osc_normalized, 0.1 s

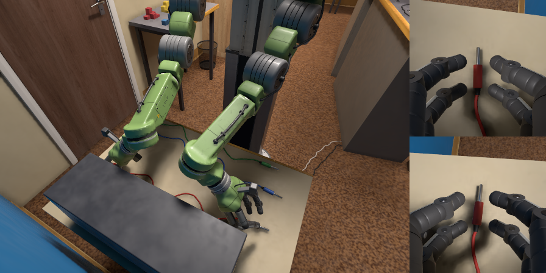R 624 -234 52, 7 -63 -77, -99 -10 0, 25, tips 18 -21 146, 18 20 147, -18 20 147, -18 -20 147. L 590 258 51, -8 63 -77, 99 12 0, 24, tips 18 20 147, 18 -20 147, -18 -20 147, -18 20 147. Base. Camera 877 272 662, -59 -34 -73, -48 88 -2

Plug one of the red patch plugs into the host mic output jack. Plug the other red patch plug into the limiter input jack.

[-0.003, 0.002, -0.045, 0.006, -0.006, -0.002, 0.66, 0.000, 0.020, 0.000, 0.000, -0.021, -0.001, 0.000, -0.021, -0.001, 0.000, 0.021, -0.001, 0.002, 0.002, -0.043, 0.000, 0.000, 0.000, 0.68, 0.000, -0.021, -0.003, 0.000, 0.019, -0.001, 0.000, 0.019, -0.001, 0.000, -0.017, -0.001, 0.000, 0.000, 0.000]
